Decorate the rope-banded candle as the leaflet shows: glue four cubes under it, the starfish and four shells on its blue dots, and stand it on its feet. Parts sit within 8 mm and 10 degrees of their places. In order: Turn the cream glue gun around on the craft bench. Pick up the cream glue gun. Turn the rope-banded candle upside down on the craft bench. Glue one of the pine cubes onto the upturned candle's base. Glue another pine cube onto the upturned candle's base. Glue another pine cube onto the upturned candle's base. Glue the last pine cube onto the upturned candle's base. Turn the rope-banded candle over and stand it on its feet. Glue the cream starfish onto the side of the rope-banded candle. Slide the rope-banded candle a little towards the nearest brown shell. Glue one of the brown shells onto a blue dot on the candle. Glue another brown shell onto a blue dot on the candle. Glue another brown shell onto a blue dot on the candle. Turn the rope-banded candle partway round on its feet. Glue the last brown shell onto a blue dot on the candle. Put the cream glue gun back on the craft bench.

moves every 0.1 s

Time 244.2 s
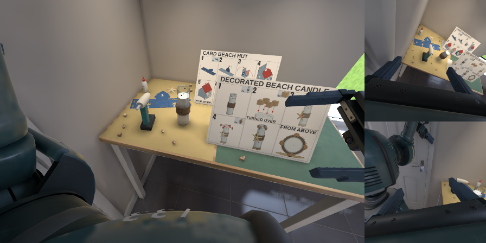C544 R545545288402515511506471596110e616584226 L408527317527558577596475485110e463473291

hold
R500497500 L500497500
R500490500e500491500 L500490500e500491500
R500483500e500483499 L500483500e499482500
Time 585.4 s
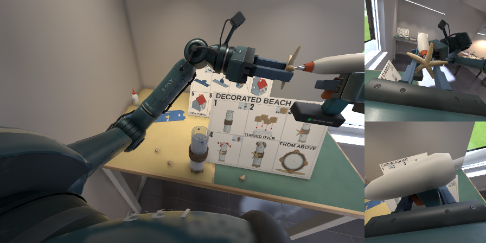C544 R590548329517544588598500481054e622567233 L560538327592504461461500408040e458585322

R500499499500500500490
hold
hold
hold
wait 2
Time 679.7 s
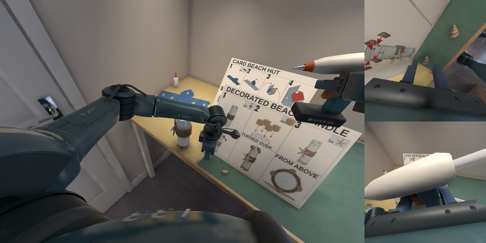C544 R590548329517544588598500481055e622566233 L528638339500600500466500406033e455563332

hold
hold
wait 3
L500501500500500500492
L500503500
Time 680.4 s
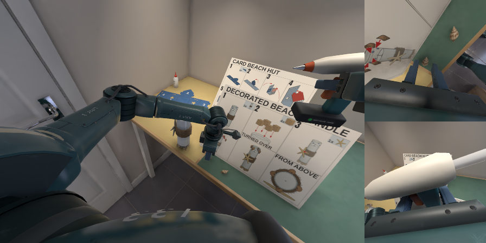C544 R590548329517544588598500481055e622566233 L528638338500600500466500406027e455564332

L500505500
L500505500
L500505500
L500505500
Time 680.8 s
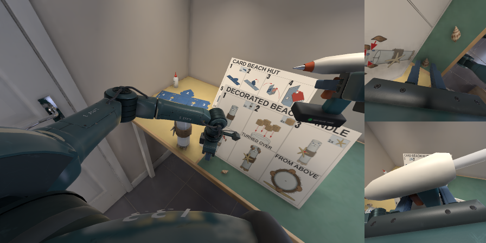C544 R590548329517544588598500481055e622566233 L528640339500600500466500406024e456565331

L500505500
L500505500
L500505500
L500505500
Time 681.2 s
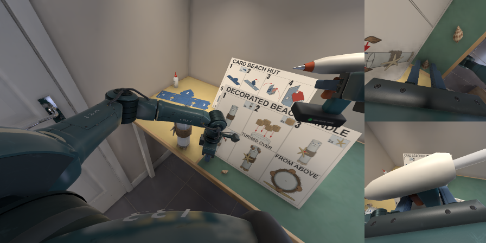C544 R590548329517544588598500481055e622566233 L528643339500600500466500406024e456566331

L500505499
L499506499
L500500500
hold
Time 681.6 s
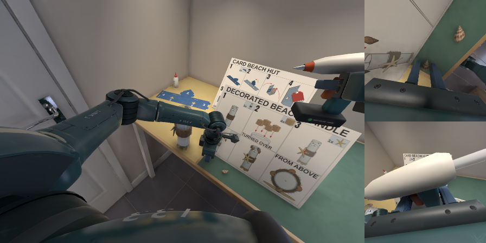C544 R590548329517544588598500481055e622566234 L528644339500600500466500406024e456566331

L500500500
hold
hold
hold
L499499499
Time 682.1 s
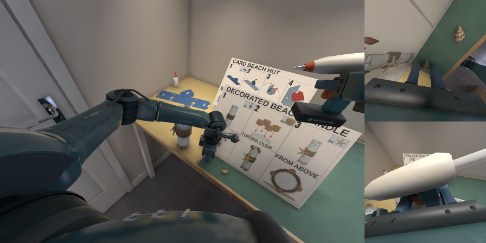C544 R590548329517544588598500481055e622566233 L528644339500600500466500406024e456566331

L499498499
L500498500
L500498500500499501488
L500499500
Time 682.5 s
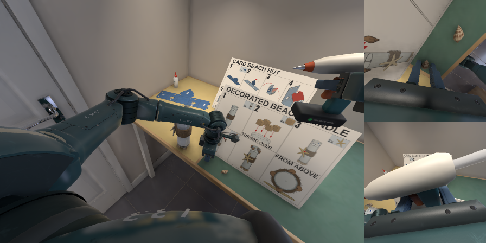C544 R590548329517544588598500481055e622566233 L528643338499600500466500406017e456566331

L500500500500500500500
hold
hold
L500500500500500500495
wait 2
L500488500500500499500
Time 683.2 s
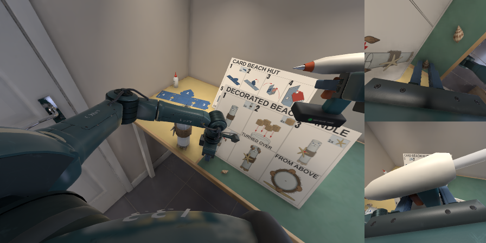C544 R590548329517544588598500481055e622566233 L528643338500600500466500406016e456566331

L501475500499500497500
L505461499496500489500
L509453496493501482500
L513445496491501476500
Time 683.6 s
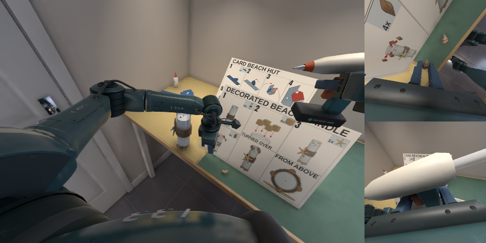C544 R590548329517544588598500481055e622566233 L530625337518598493465500406016e448561333

L515442495490501475500
L516441495490501475500
L516440494490501475500
L514439495490501476500
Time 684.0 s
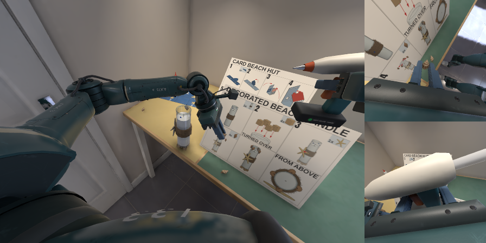C544 R590548329517544588598500481055e622566233 L537600335551583480464500407016e436559332

L512439496490501477500
L510438497491501477500
L509438498491500477500
L508437498491500478500
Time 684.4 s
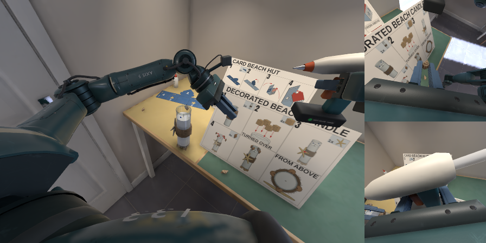C544 R590548329517544588598500481055e622566233 L541574334575559470463499407016e430559330

L508437498491501478500e497501499
L510437497491501476500e500504499
L514439495490501474500
L522449491490501474500
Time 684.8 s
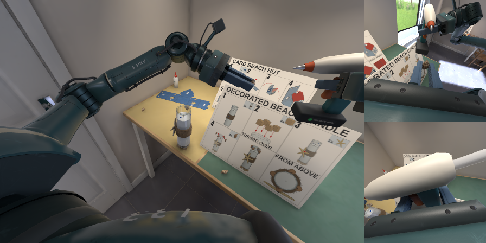C544 R590548329517544588598500481055e622566233 L546547332589525463461500408016e430561330

L528462489490501475500
L529479488493500483500
L525493490497500492500
L515500493
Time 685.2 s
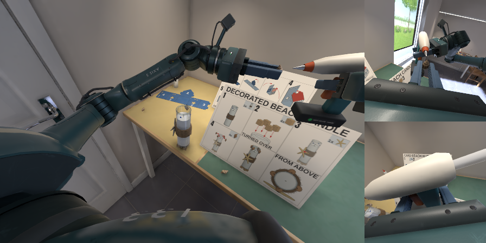C544 R590548329517544588598500481055e622566233 L556540328592503461461500408016e439568330

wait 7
L500500499
hold
hold
L500500500
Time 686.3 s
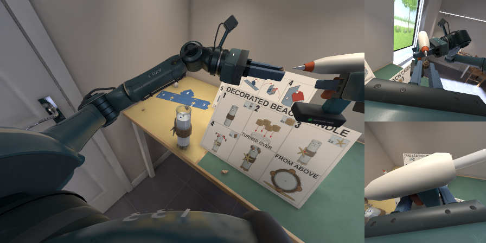C544 R590548329517544588598500481055e622566233 L557540328592503461461501408016e440569330

R500499500500500500506 L500497500
L501492500
L503488500
L504488499499499500500
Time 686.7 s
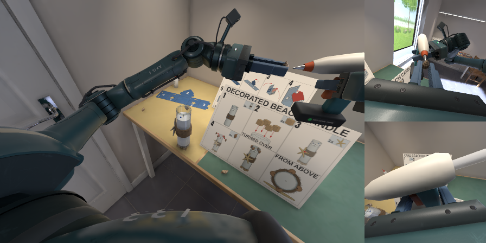C544 R590548329517544588598500481054e622566233 L558537328592503461461500408016e441567330

L503491499
hold
hold
hold
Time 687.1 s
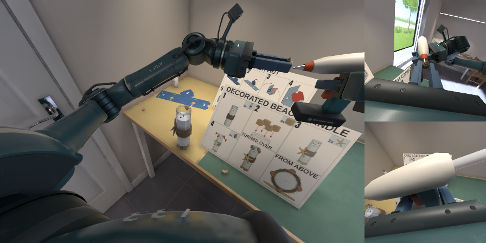C544 R590548329517544588598500481054e622566233 L558535328592503461461500408016e442566331

R500499499500500500490 L500500500
hold
hold
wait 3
R499499500500500500508
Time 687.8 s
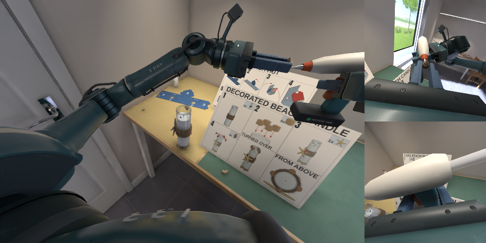C544 R590548329517544588598500481048e622566233 L558535328592503461461500408016e442566331

hold
R500500500500500500508
hold
R500499499500500500508
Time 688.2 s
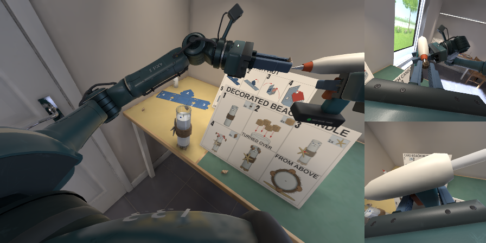C544 R590548329517544588598500481051e622566233 L558535328592503461461500408016e442566331

hold
R499499500500500500508
R500499500
R500499500500500501508
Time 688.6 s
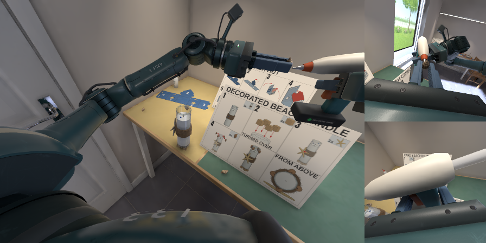C544 R590548329517544588598499481053e622566234 L558535328592503461461500408016e442566331

hold
R500500499500500500508
L498500500
R499499500500500500508 L490500504499500501500
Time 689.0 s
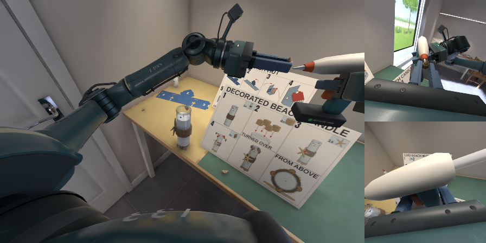C544 R590548329517544588598500481054e622566233 L558535328592503461461500408016e442566331

L481499508496500502500
R499499500 L476500510487500505500
L475503510479500509500
L475507511474500511500
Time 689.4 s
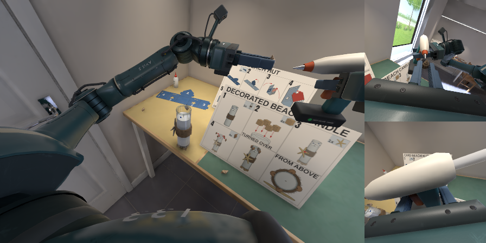C544 R590548329517544588598500481055e622566233 L549535331592504461462481409016e434565330

L474510511473500511500
L474513512472499511500
L474514512473499512500
L475517512473500512500
